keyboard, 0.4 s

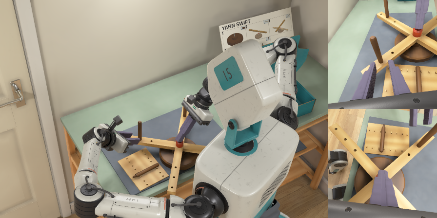R 101 1421 1260, -44 86 -26, -52 -1 85, 0. L -82 1410 1245, 47 65 59, 75 5 -66, 30. Base. Camera 2284, 2 71 71, 100 -3 0

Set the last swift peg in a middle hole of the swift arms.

L> d15 f14 s20 k11 e3 j12
